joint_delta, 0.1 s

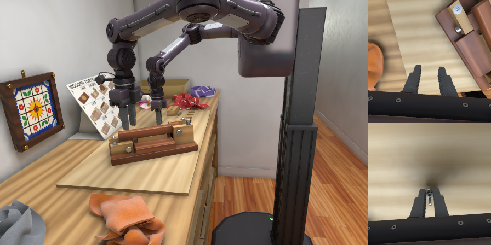R joints 89 20 -118 78 -62 4 -32, 522 -115 864, 0 0 -100, 3 -100 0, 13. L joints 113 56 -122 96 -76 11 114, 495 333 1010, 0 -1 -100, -23 -97 1, 31. Torso joints 798. Base. Camera 176 1091 1279, 17 -93 -32, -99 -16 -4

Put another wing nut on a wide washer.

R538509511546473510480488 L500501500500500500500500 B500500500
